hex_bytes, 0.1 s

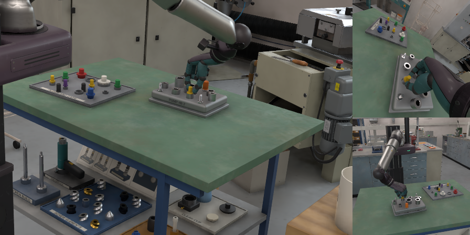R 90 548 1702, -17 99 -1, -60 -10 79, 7, tips 15 31 124, 15 64 125, 7 43 68, -10 40 60, -22 40 54. Base. Camera 621, 3 36 93, 100 -7 0

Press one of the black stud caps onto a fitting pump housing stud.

8088057C7800800800E44800800800800800800800800800800800800800800800800800800
